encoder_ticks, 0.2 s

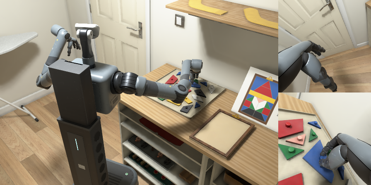R joints 35 61 -28 78 68 -57 -2, 678 -422 32, 0 -1 -100, 97 25 0, 2, tips 17 32 124, 24 57 125, 6 44 70, -13 40 62. L joints 8 49 31 131 58 -108 16, 450 426 228, 0 0 -100, -100 0 0, 96, tips 17 13 122, 29 -106 123, 6 -107 125, -18 -107 121. Torso joints 575. Base. Camera -998 -796 1105, 74 36 -57, 42 -91 -3
2445,2738,1732,2940,2823,1405,2027,2,17,32,124,24,57,125,6,44,70,-13,40,62,2134,2604,2401,3537,2706,817,2229,96,17,13,122,29,-106,123,6,-107,125,-18,-107,121,575,0,0,2048

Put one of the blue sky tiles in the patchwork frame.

2446,2738,1732,2939,2823,1405,2027,0,18,37,123,24,52,124,6,44,70,-13,40,62,2135,2604,2401,3537,2706,817,2229,96,17,13,122,29,-106,123,6,-107,125,-18,-107,121,575,0,0,2048
